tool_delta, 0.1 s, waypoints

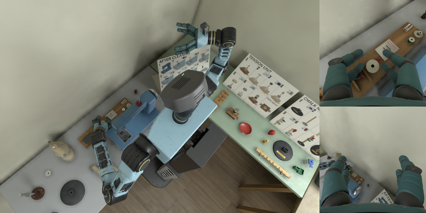R 167 675 629, -95 28 12, 9 -10 99, 112, tips 19 -66 131, 19 66 131, -19 66 131, -19 -66 131. L -239 1225 392, -9 71 70, 99 0 13, 42, tips 19 29 131, 19 -29 131, -19 -29 131, -19 29 131. Base. Camera 1290, 11 92 38, 99 -12 0

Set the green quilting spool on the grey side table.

R500500500500500500500 L496500504499500501500t500500500i500500500m500500500r500500500 B501499500
